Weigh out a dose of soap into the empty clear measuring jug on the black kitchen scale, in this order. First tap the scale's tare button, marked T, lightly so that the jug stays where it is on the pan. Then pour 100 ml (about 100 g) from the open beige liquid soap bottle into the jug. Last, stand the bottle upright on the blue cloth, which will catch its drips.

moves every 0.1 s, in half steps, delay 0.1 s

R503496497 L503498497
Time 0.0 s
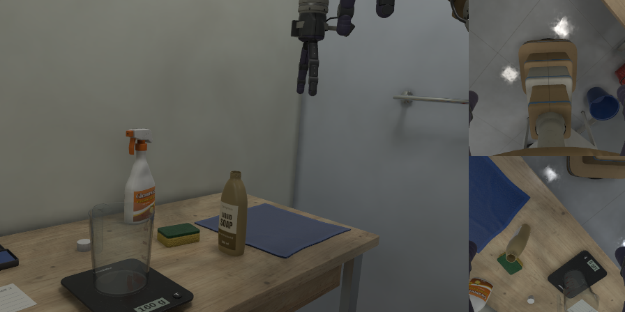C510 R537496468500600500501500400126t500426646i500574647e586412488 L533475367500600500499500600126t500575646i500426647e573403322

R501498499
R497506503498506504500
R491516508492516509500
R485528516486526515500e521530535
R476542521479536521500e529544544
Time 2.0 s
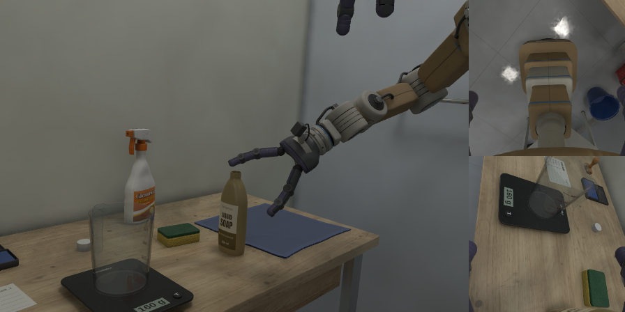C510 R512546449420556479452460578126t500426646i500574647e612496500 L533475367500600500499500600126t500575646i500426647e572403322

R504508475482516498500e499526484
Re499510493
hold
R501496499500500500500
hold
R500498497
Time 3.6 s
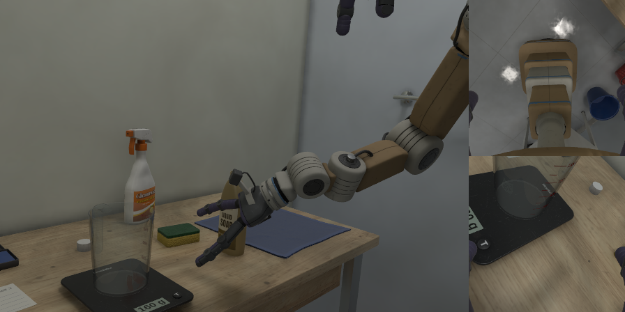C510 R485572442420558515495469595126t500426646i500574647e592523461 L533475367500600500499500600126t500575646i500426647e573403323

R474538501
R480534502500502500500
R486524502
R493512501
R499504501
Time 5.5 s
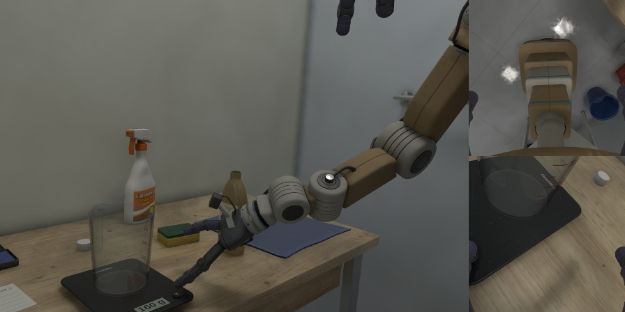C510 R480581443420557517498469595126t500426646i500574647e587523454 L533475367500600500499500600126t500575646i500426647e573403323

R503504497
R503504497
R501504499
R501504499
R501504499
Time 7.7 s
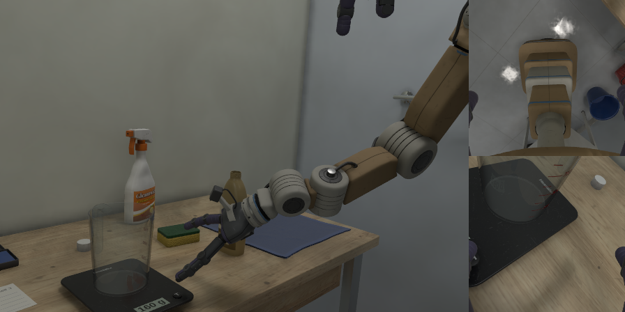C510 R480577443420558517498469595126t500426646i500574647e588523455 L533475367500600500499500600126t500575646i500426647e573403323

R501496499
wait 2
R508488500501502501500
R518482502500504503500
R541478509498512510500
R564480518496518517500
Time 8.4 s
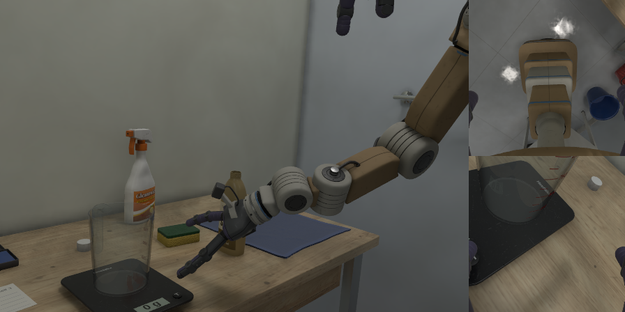C510 R483575444419556518500469595126t500426646i500574647e592524456 L533475367500600500499500600126t500575646i500426647e573403323

R582484523494522524500e563516508
R592488528493526525500e567514499
R595490528494528527500e566514490
R592492528494528527500
R579492537496528525500
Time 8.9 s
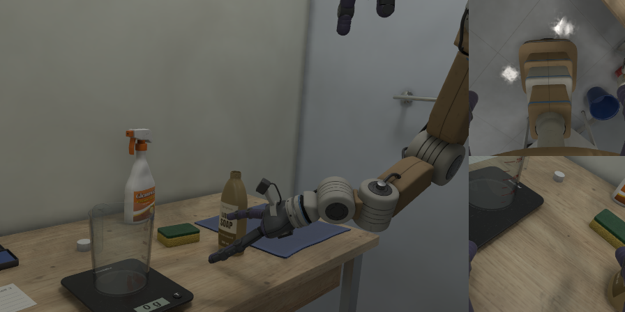C510 R504571451415541533525477594126t500426646i500574647e609528456 L533475367500600500499500600126t500575646i500426647e573403323

R565492546496528525500
R552492558494528527500
R540492566493526525500
R532490568494526524500
R530490567494526524500
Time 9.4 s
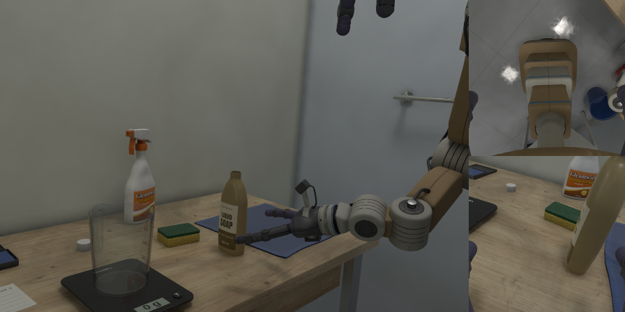C510 R518570465417526550550491586126t500426646i500574647e617528454 L533475367500600500499500600126t500575646i500426647e573403323

R523492549495520518500e496502496
R515494529497512511500
R506494513500506506500
hold
hold
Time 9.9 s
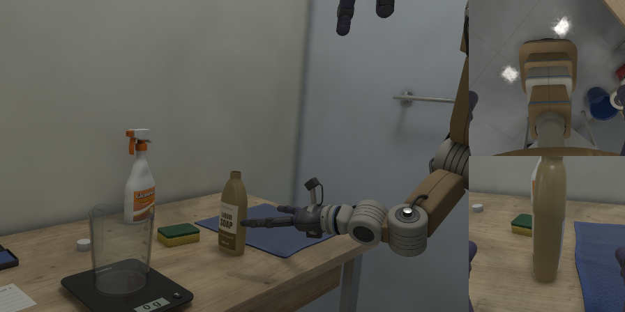C510 R522568475422518559560500580126t500426646i500574647e617529453 L533475367500600500499500600126t500575646i500426647e573403323

hold
R490500509t500512500i500488500
R476504521
R458506537t500511500i500489500
R448510547t500507499i500490499
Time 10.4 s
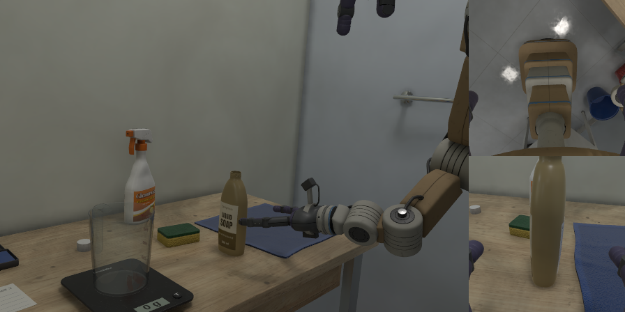C510 R518569478422518560561500580110t500436646i500563647e613528454 L533475367500600500499500600126t500575646i500426647e573403323

R446508545t500506500i500489500
R456506534t500506500i500489500
R469504525t500506500i500488500
R479502516t500507500i500489500
Rt500507500i500489500
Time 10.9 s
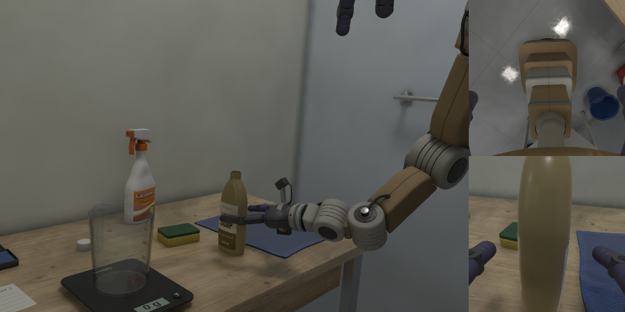C510 R506572488422518560561500579085t500446646i500548647e604527455 L533475367500600500499500600126t500575646i500426647e573403323

R499496501t500508500i500488500
R501496499t500508500i500488500
Rt500508500i500488500
Rt500508500i500488500
Rt500510500i500495500
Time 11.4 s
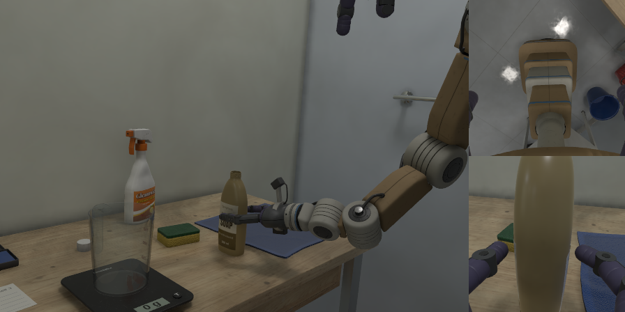C510 R505572489422518560561500580057t500458646i500531647e603527455 L533475367500600500499500600126t500575646i500426647e573403323

Rt500512500i500495500
Rt500512500
Rt500501500i500494499
Rt500506498i500483495
Rt500513496i500473490
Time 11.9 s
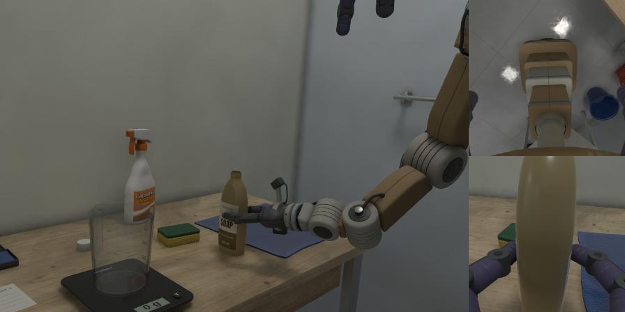C510 R505572489422518560561500580042t500468647i500527647e603527455 L533475367500600500499500600126t500575646i500426647e573403323

Rt500519494i500470488
Ri500473489
Rt500521494i500471489
R503494497i500471488
R503488497
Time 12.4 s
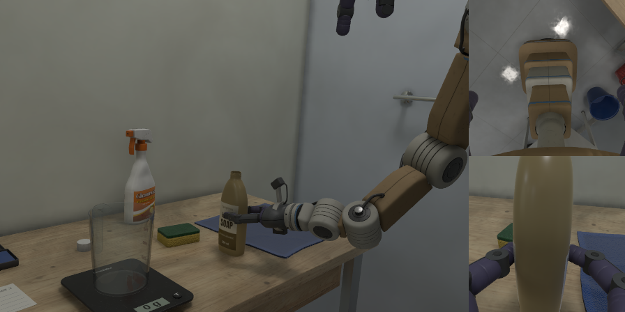C510 R505572489422518560561500580039t500468646i500524646e603527455 L533475367500600500499500600126t500575646i500426647e573403323

R501478499
R497458497
R492442494504498499500e507490532
R471442483510492496500
R448452474516484494500
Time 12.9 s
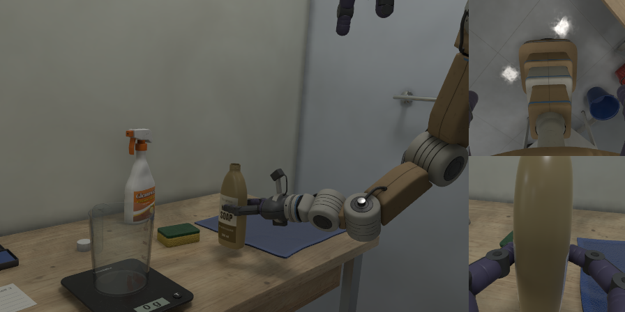C510 R504564488421518559560498580038t500468646i500524646e605526460 L533475367500600500499500600126t500575646i500426647e573403322

R423466464520478493500
R410476460523476490500
R406484455526474487500
R403484455526474487500
R406484455526474487500
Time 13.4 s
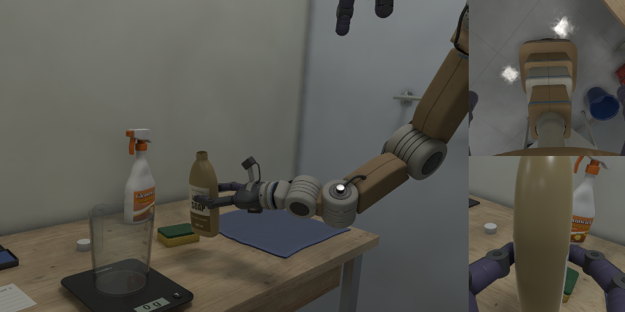C510 R482559479412515546542476588038t500468646i500523646e589523458 L533475367500600500499500600126t500575646i500426647e573403322

R413484457526474487500
R426484462529478487500
R446484470532486488500
R470484476535492488500
R488482481536496489500
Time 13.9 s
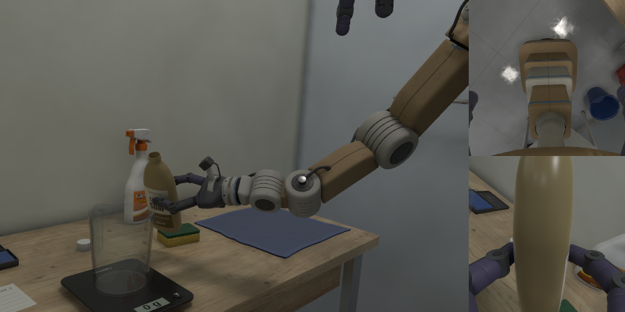C510 R462556469407515534523450584038t500468646i500523646e575517452 L533475367500600500499500600126t500575646i500426647e573403322

R499482484536498489500e479490489
R499482484537500491500e478488485
R499482484540500491500
R499486484537500491500
R501484486537500491500
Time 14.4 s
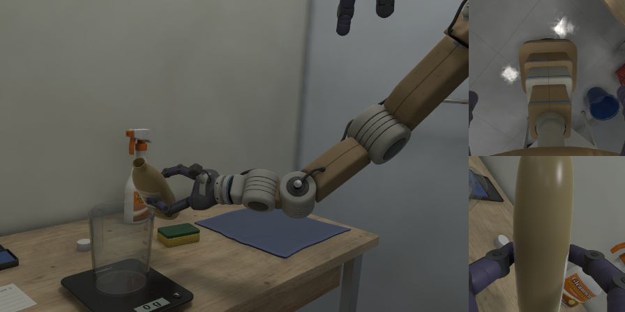C510 R461553466408512538516424563038t500468646i500523646e571515448 L533475367500600500499500600126t500575646i500426647e573403322

R502484490537500491500
R503484492537500491500
R503484495533500492500
R503484495523500496500
R503488497514500498500
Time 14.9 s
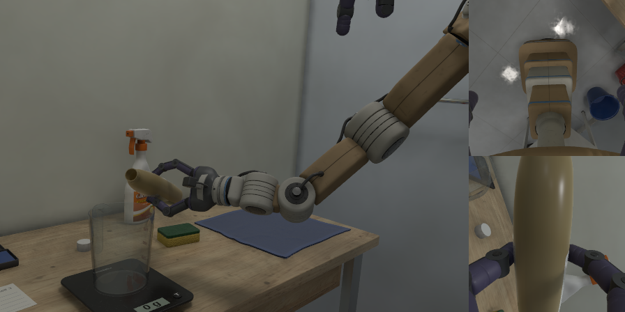C510 R460551464409507540509407537038t500468646i500523646e568514444 L533475367500600500499500600126t500575646i500426647e573403322

hold
hold
R506492497
R506492497501500499500
hold
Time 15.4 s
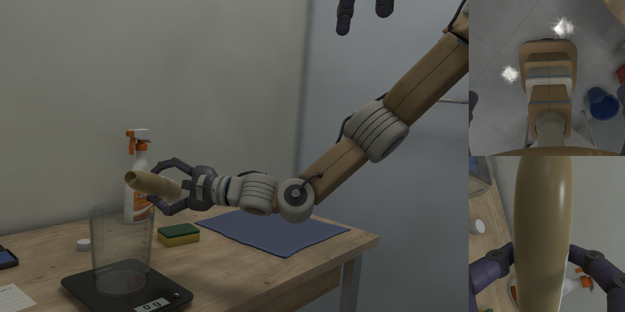C510 R460550464409506541509406533038t500468646i500523646e568514444 L533475367500600500499500600126t500575646i500426647e573403322

hold
hold
hold
R504492499
R506490500
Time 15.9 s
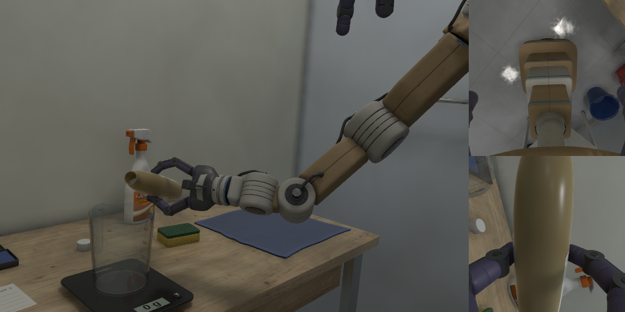C510 R460550464409506541508406533038t500468646i500523646e568514444 L533475367500600500499500600126t500575646i500426647e573403322

hold
hold
hold
R503486495511500498500
R503478495523500496500
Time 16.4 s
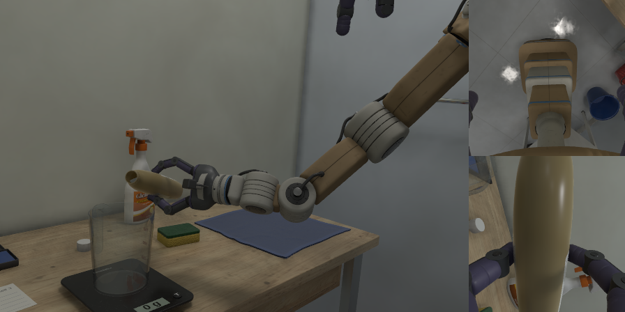C510 R461550464409506541508405531038t500468646i500523646e569514445 L533475367500600500499500600126t500575646i500426647e573403322

R503474495529500493500
R503476497529500493500
R503476497529500493500
R504476499527500494500
R504482496517500498500
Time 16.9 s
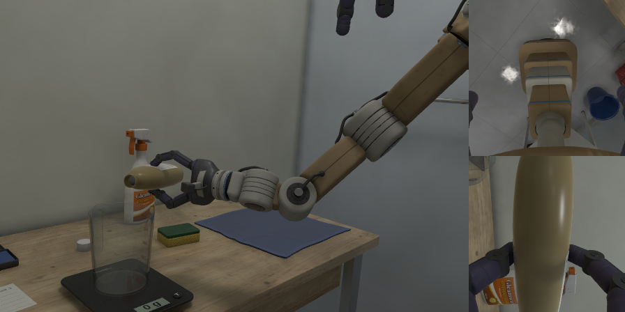C510 R461545463409501542502400507038t500468646i500523646e568513446 L533475367500600500499500600126t500575646i500426647e573403322

hold
R503492497
hold
R504492499
hold
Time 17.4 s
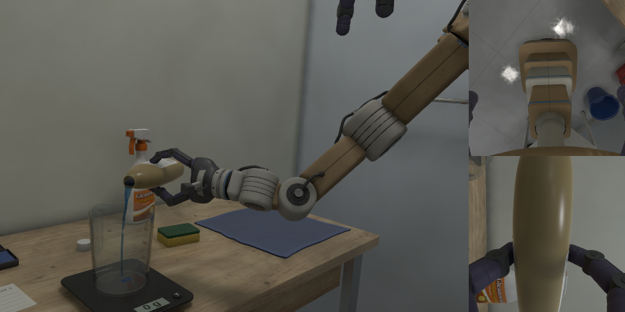C510 R460545463409500542502400504038t500468646i500523646e568513445 L533475367500600500499500600126t500575646i500426647e573403322

hold
hold
hold
hold
hold
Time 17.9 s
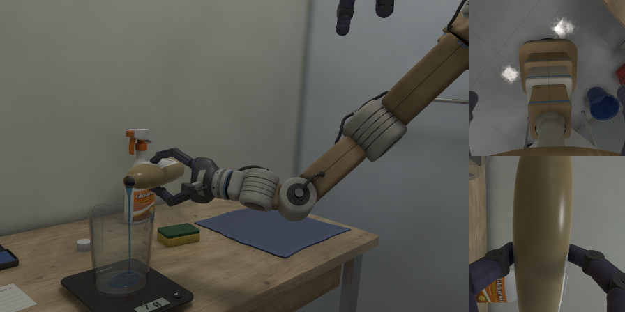C510 R461545463409500542502400504038t500468646i500523646e568513445 L533475367500600500499500600126t500575646i500426647e573403322

hold
hold
hold
hold
hold
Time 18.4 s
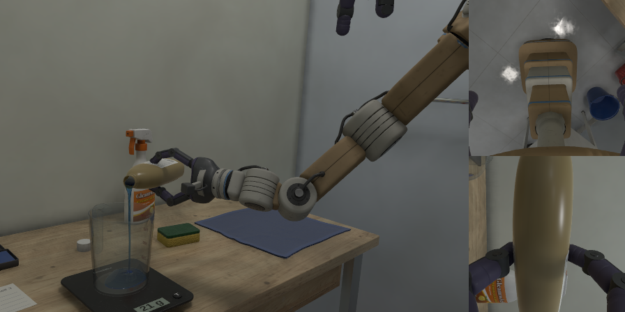C510 R461545463409500542502400504038t500468646i500523646e568513445 L533475367500600500499500600126t500575646i500426647e573403322

hold
hold
hold
R503490497504500499500
R503488497506500497500
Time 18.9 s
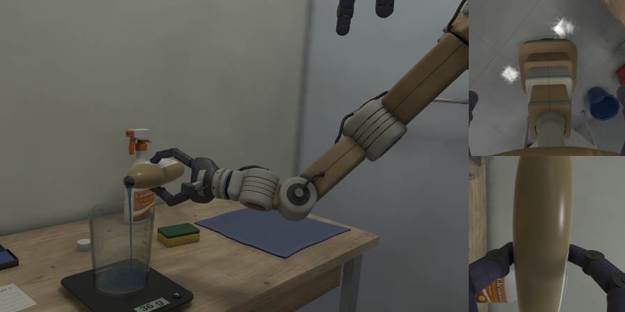C510 R461544463409500542501400503038t500468646i500523646e568513446 L533475367500600500499500600126t500575646i500426647e573403322

hold
hold
hold
hold
hold
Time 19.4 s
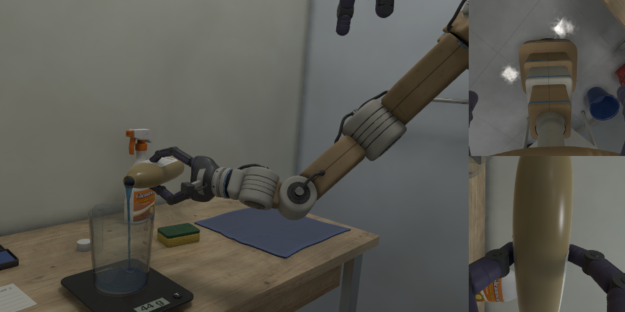C510 R461544463409500542500400502038t500468646i500523646e568513446 L533475367500600500499500600126t500575646i500426647e573403322

hold
hold
hold
hold
hold
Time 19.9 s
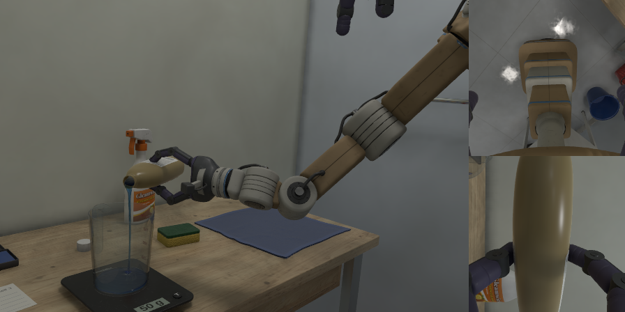C510 R461544463409500542500400502038t500468646i500523646e568513446 L533475367500600500499500600126t500575646i500426647e573403322

hold
hold
hold
hold
hold
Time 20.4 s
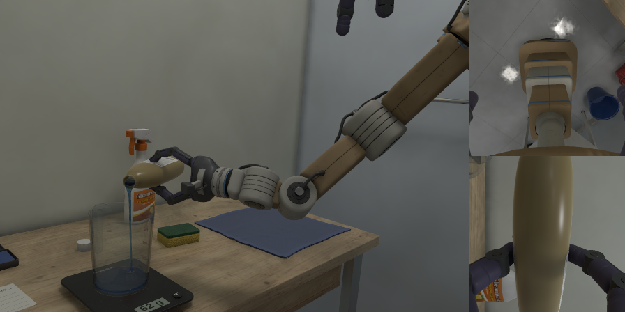C510 R461544463409500542500400502038t500468646i500523646e568513446 L533475367500600500499500600126t500575646i500426647e573403322

hold
hold
hold
hold
hold
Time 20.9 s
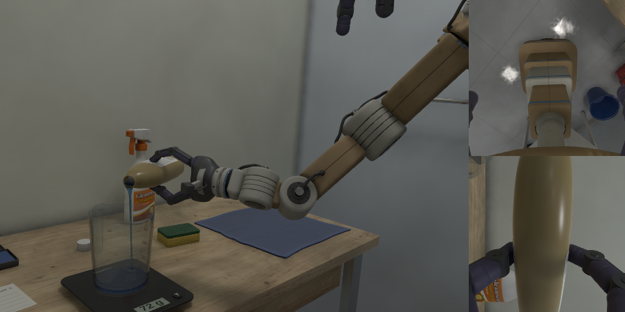C510 R461544463409500542500400502038t500468646i500523646e568513446 L533475367500600500499500600126t500575646i500426647e573403322

hold
hold
hold
hold
hold
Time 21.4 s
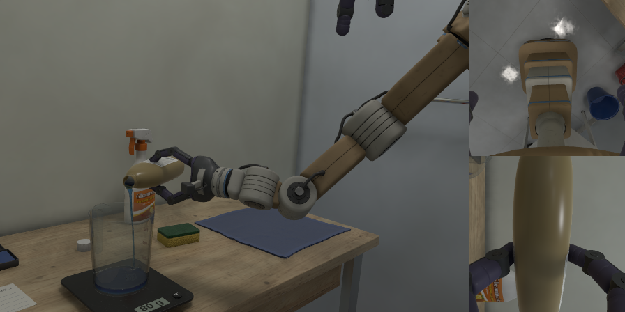C510 R461544463409500542500400502038t500468646i500523646e568513446 L533475367500600500499500600126t500575646i500426647e573403322

hold
hold
hold
hold
hold
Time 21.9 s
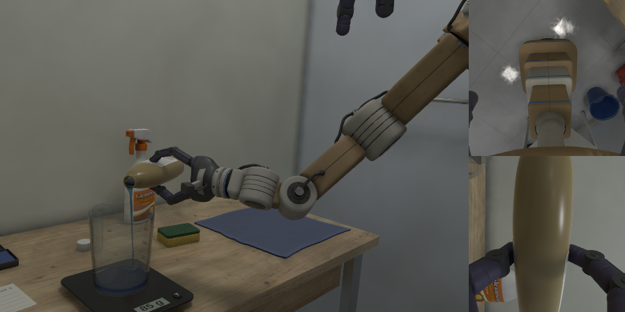C510 R461544463409500542500400502038t500468646i500523646e568513446 L533475367500600500499500600126t500575646i500426647e573403322

hold
hold
hold
hold
hold
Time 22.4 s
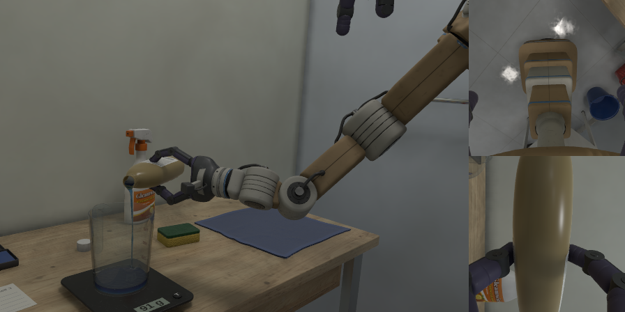C510 R461544463409500542500400502038t500468646i500523646e568513446 L533475367500600500499500600126t500575646i500426647e573403322

hold
hold
hold
hold
R504498499494500503500
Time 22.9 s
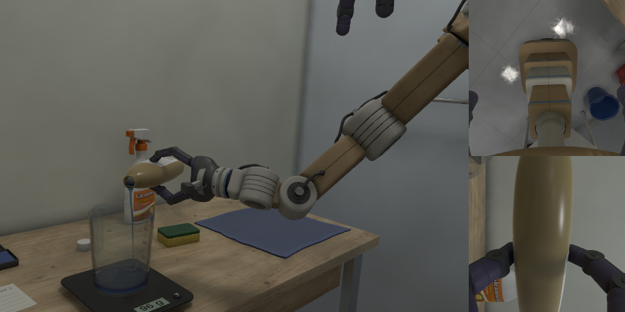C510 R461544463409500542500400502038t500468646i500523646e568513446 L533475367500600500499500600126t500575646i500426647e573403322

R504504499487500504500
R506514500476500506500
R506518500467500508500
R506518500461500511500
R504514499461500511500
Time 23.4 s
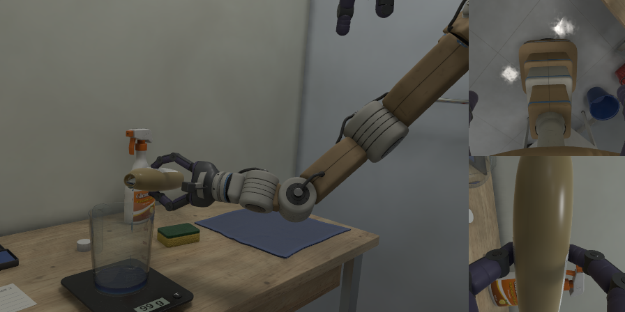C510 R461549464409505541506403525038t500468646i500523646e569514444 L533475367500600500499500600126t500575646i500426647e573403322

R504512502463500509500
R504506502465500509500
R504502502473500508500
R506500500483500505500
R504496499
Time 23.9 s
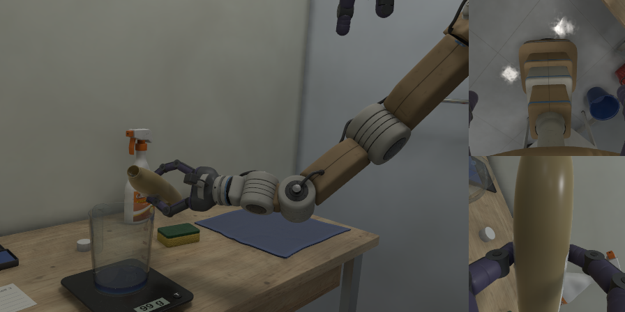C510 R461552464409509539513414550038t500468646i500523646e570515446 L533475367500600500499500600126t500575646i500426647e573403322

R504492499499500501500
hold
hold
hold
hold
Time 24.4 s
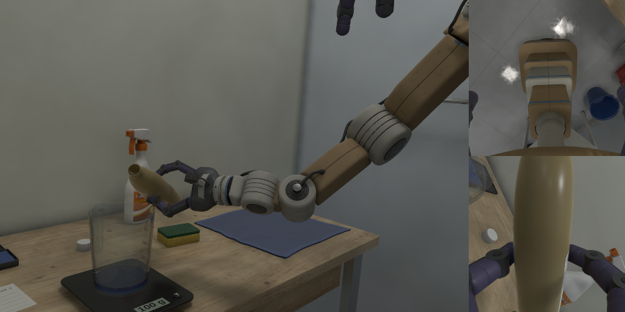C510 R461552465409509539513415551038t500468646i500523646e571515446 L533475367500600500499500600126t500575646i500426647e573403322

R503494497
hold
hold
hold
hold
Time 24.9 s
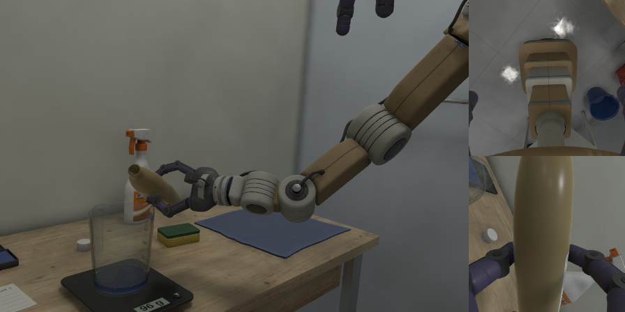C510 R461552464409509539513415551038t500468646i500523646e570515446 L533475367500600500499500600126t500575646i500426647e573403322

hold
hold
hold
hold
R503494500497500500500
